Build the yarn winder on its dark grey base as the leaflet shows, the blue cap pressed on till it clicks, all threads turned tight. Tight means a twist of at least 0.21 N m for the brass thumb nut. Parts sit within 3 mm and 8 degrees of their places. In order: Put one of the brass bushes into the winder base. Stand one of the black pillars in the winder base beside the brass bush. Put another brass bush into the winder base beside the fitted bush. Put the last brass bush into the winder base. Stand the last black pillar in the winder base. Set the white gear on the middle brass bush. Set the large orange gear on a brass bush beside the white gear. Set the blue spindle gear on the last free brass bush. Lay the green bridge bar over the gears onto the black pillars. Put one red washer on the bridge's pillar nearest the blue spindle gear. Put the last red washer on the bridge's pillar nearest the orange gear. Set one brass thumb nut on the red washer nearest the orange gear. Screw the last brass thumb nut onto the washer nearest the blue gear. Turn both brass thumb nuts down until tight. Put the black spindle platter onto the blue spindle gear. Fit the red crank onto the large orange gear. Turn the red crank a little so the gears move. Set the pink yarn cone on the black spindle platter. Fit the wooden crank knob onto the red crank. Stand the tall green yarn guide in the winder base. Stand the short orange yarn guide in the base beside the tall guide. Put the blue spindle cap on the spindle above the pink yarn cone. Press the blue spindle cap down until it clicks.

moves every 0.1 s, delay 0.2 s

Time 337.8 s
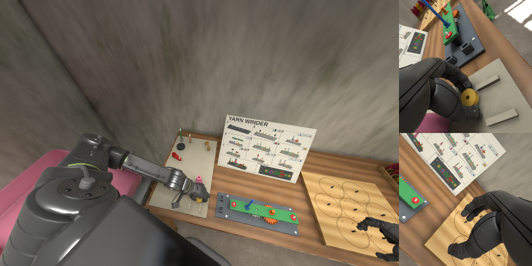C546 R623623261500600500508500600048t513509605i520570605m506570605r491534555l482533550e615546171 L499670304500600500400500501027t513482604i520442605m505441605r491466556l482467550e413587314

Lt500501500i500501500m500505500
Lt500497500i500502500m500501500
Lt500490498i500504498m500502498r500500498l500500498
Lt501484497i499507498m500504498l501500498
Lt501485496m500506498r500500497
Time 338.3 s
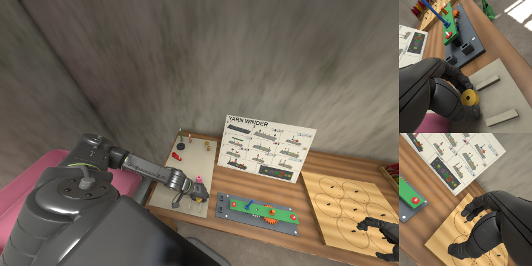C546 R623623261500600500508500600048t513509605i520570605m506570605r491534555l482533550e615546171 L499670304500600500400500501025t513482604i520445606m505444605r491466556l482467550e413587314

Lt501485496i499508498m499507498l501499498
Lm499508498r500500498l501500498
Lr500500498l500500498
Lm500508497r500500498l500500498
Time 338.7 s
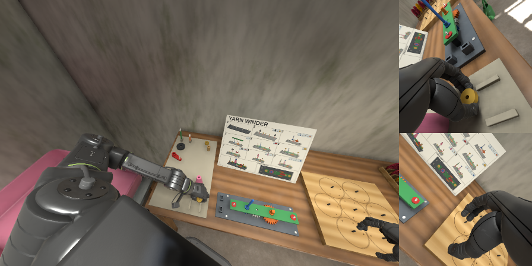C546 R623623261500600500508500600048t513509605i520570605m506570605r491534555l482533550e615546171 L499670304500600500400500501022t513479604i520445605m505443605r492466553l483467547e413587314

hold
Lr500500498l500500498
hold
L500498500
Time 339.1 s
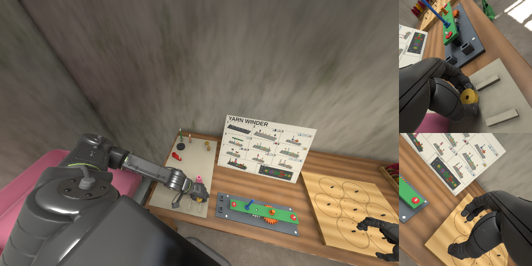C546 R623623261500600500508500600048t513509605i520570605m506570605r491534555l482533550e615546171 L499670304500600500400500501022t513479604i520446605m505444605r492467550l482467545e413587314

L503488500r500499498l500499499
L510476500
L525467501500497499500
L542464503500495500500e525504515
L556467504500493500500e540513518
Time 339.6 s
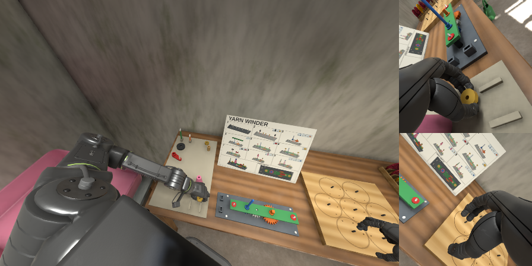C546 R623623261500600500508500600048t513509605i520570605m506570605r491534555l482533550e615546171 L501666304500600500400500501022t513479604i520446605m505444605r492466548l482466543e414586315

L564471504500492500500e551518519
L568475503501491500500e558521516
L570477501501491499500e563520513
L570479498501491499500
